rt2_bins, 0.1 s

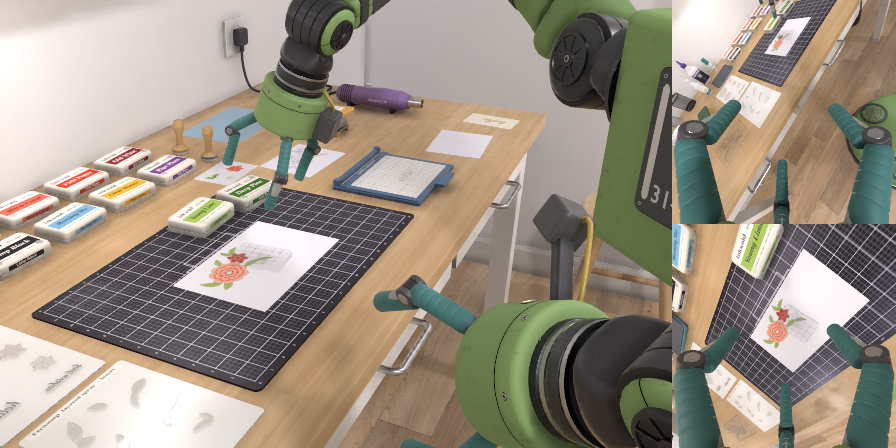R 385 -457 124, 27 -21 -94, -91 -38 -17, 102. L 392 41 189, 13 -85 -52, -99 -12 -6, 102. Camera 590 402 500, -30 -84 -44, -94 33 1

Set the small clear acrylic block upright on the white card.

1 128 128 128 128 128 128 0 128 128 128 128 128 128 0
